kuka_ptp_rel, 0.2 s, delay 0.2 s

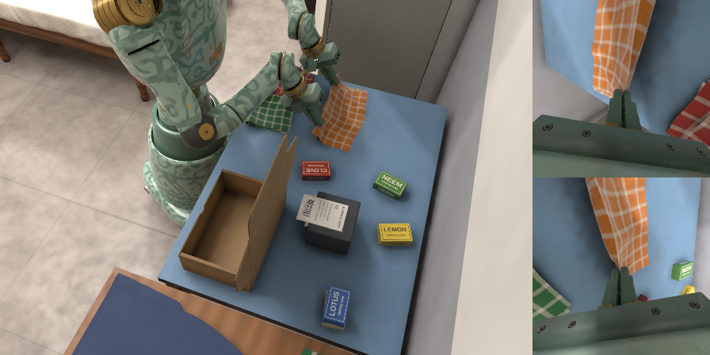R joints 40 19 -67 103 39 -103 10, 480 -58 49, 57 -1 -82, 82 0 57, 2. L joints 37 29 -62 109 39 -97 3, 479 119 48, 56 -1 -83, -83 1 -56, 2. Torso joints 348. Base. Camera 639 -946 1063, -19 53 -83, 94 34 0

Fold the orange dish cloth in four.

R: PTP_REL {A1 -1.19, A2 0.43, A3 -1.33, A4 0.29, A5 -3.27, A6 1.17, A7 1.15}
R: GRIP(3.6)
L: PTP_REL {A1 -1.39, A2 0.30, A3 -1.05, A4 0.26, A5 -3.47, A6 1.17, A7 1.01}
L: GRIP(3.1)
